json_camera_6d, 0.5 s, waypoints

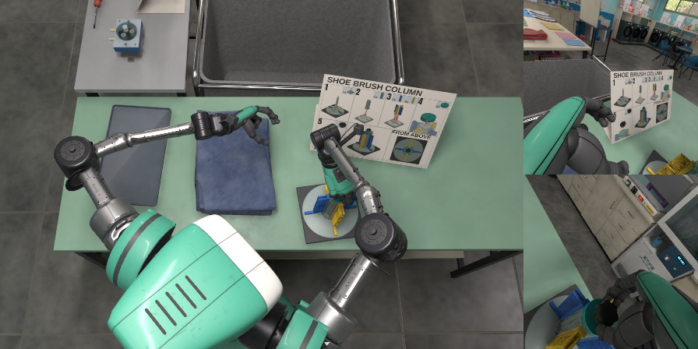R 233 47 1379, -1 36 93, 51 81 -30, 29, tips 16 24 125, 24 69 126, 6 68 125, -10 43 56, -22 42 51. L 24 -128 1379, 72 49 50, -35 87 -34, 60, tips 15 -9 124, 24 -84 125, 6 -84 125, -10 -40 66, -22 -39 60. Base. Camera 1531, 1 -36 -93
{"right": {"position": [0.233, 0.047, 1.379], "rotation": [0.862, -0.471, 0.186, 0.506, 0.807, -0.304], "gripper": 0.029, "thumb": [0.016, 0.024, 0.125], "index": [0.024, 0.069, 0.126], "middle": [0.006, 0.068, 0.125], "ring": [-0.010, 0.043, 0.056], "little": [-0.022, 0.042, 0.051]}, "left": {"position": [0.024, -0.128, 1.379], "rotation": [0.599, -0.070, -0.798, -0.353, 0.871, -0.342], "gripper": 0.060, "thumb": [0.015, -0.009, 0.124], "index": [0.024, -0.084, 0.125], "middle": [0.006, -0.084, 0.125], "ring": [-0.010, -0.040, 0.066], "little": [-0.022, -0.039, 0.060]}, "base": [0.000, 0.000, 0.000]}

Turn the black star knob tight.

{"right": {"position": [0.232, 0.047, 1.377], "rotation": [0.613, -0.736, 0.286, 0.790, 0.576, -0.211], "gripper": 0.038, "thumb": [0.016, 0.018, 0.124], "index": [0.023, 0.076, 0.125], "middle": [0.005, 0.075, 0.125], "ring": [-0.010, 0.042, 0.057], "little": [-0.022, 0.041, 0.052]}, "left": {"position": [0.024, -0.128, 1.379], "rotation": [0.599, -0.070, -0.798, -0.353, 0.871, -0.341], "gripper": 0.061, "thumb": [0.015, -0.009, 0.125], "index": [0.024, -0.084, 0.125], "middle": [0.006, -0.085, 0.126], "ring": [-0.010, -0.040, 0.066], "little": [-0.021, -0.039, 0.060]}, "base": [0.000, 0.000, 0.000]}
